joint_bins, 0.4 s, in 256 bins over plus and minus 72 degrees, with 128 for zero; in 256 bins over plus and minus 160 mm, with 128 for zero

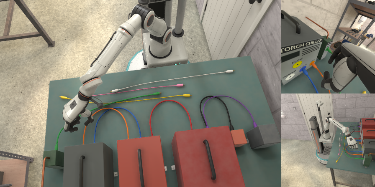R joints 43 23 76 -21 40 25, 638 -519 956, 29 -3 -96, 38 -91 14, 19, tips 24 38 155, 24 95 156, 9 62 105, -14 57 94, -31 55 84. Torso joints 310. Base. Camera 963 -173 2021, -40 -1 -92, 13 99 -7

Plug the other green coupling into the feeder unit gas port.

130 106 156 163 125 80 35 128 128 128 128 128 128 128 128 128 128 128 128 128 128 128 128 128 128 128
